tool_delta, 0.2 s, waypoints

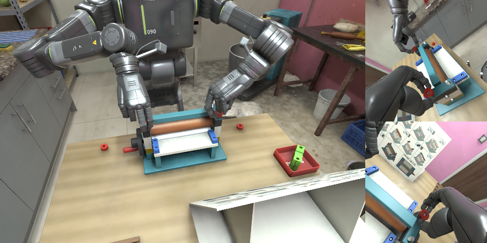R -113 371 440, -1 100 0, 34 1 -94, 21, tips 17 31 124, 24 66 125, 6 68 125, -11 43 56, -22 42 51. L 106 372 484, -1 100 0, 97 1 23, 16, tips 18 -33 124, 23 -66 125, 5 -62 124, -10 -43 56, -22 -42 51. Base. Camera 1429, -1 64 76, 100 1 0

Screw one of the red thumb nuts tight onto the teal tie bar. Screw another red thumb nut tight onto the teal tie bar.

R498499499500501450499t499501500i500499500m500500500r500500500l501500501 L501499499500500500485t491485495i499510497m501505498r500500500l501501501 B500500500
